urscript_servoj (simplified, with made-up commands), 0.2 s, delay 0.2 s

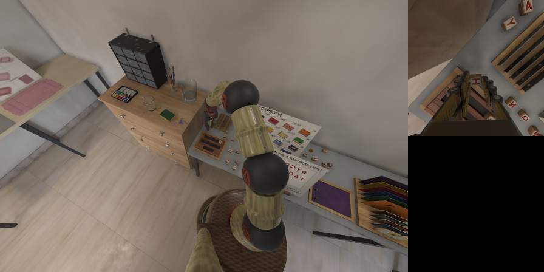R joints -20 38 26 78 0 38 -8, 646 228 73, 1 0 -100, 47 -88 0, 25. Torso joints 282. Base. Camera 48 204 956, 50 6 -86, 12 -99 0
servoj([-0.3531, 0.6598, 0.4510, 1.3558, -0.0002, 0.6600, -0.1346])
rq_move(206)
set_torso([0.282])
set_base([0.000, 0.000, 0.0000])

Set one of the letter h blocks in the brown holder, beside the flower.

servoj([-0.3090, 0.4717, 0.5304, 1.5710, -0.0042, 0.5667, -0.7056])
rq_move(216)
set_base([0.000, 0.000, 0.0001])
